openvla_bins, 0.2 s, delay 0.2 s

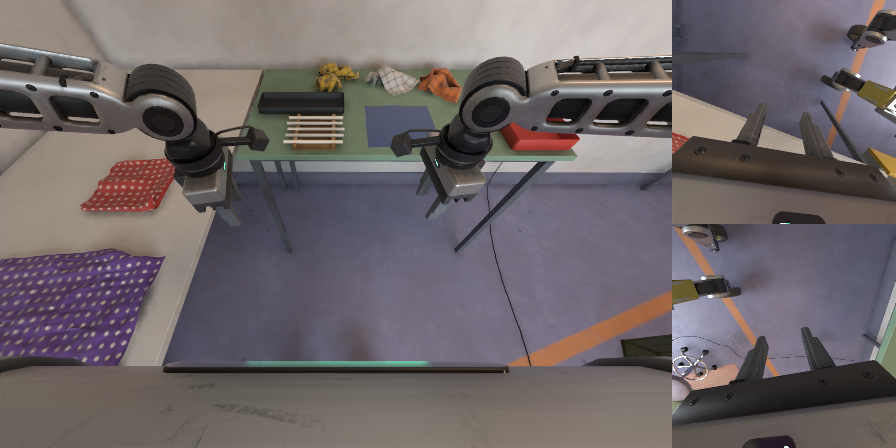R 177 -43 446, 0 50 87, -14 -86 49, 46. L -193 -31 440, 0 49 87, 18 86 -48, 46. Base. Head 0 57. Camera 1326, 0 -54 -84

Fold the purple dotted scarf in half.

128 128 128 128 128 128 107 128 128 128 128 128 128 107 134 128 137 128 128
